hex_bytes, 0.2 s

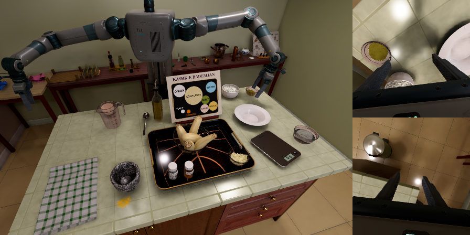R -914 623 865, -15 99 -5, -37 0 93, 64. L 578 676 1089, -25 97 4, -16 0 -99, 120. Base. Camera 777, -1 65 76, 100 1 0

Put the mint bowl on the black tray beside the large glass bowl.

80080080080080080080088A5CD7DC7FA7EC8000FA800800800
